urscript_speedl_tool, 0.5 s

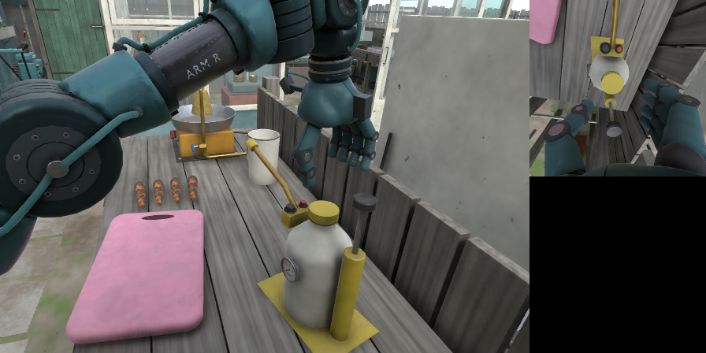R 114 229 494, 13 99 9, 78 -16 60, 75, tips 0 -48 145, 35 45 146, 12 45 146, -12 45 146, -35 45 146. Camera 556, 1 46 89, 100 -3 0

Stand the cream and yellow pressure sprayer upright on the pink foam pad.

speedl(in_tool([0.004, -0.023, 0.159, 0.29, 0.03, 0.00]), a=5)
rq_move(103)
set_thumb([0.000, 0.000, 0.000])
set_index([0.000, 0.000, 0.000])
set_middle([0.000, 0.000, 0.000])
set_ring([0.000, 0.000, 0.000])
set_little([0.000, 0.000, 0.000])
